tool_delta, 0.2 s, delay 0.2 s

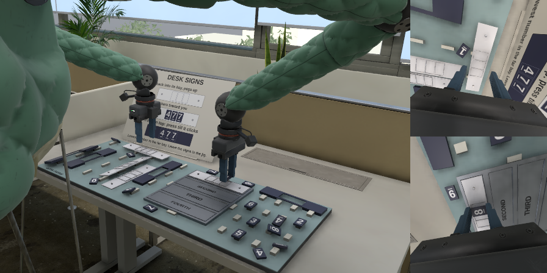R 82 504 1083, 1 100 0, -58 0 -81, 33. L -193 481 1332, 0 100 1, 59 0 81, 53. Camera 560, 1 34 94, 100 -3 0

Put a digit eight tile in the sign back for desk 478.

R500500509500498499494 L500499528501499499500
